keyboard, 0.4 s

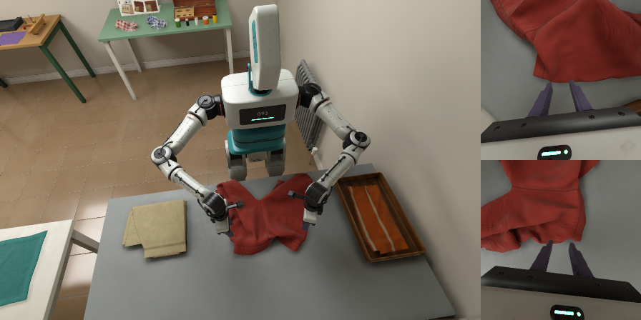R -88 1022 345, 15 99 -3, 8 -5 -100, 42. L 245 1022 372, 1 100 -5, 25 5 97, 44. Base. Camera 1143, -3 82 58, 100 4 0

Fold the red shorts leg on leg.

R> d14 f19 s28 i3 e1 L> a16 f20 s38 i2 e12 l5 x4
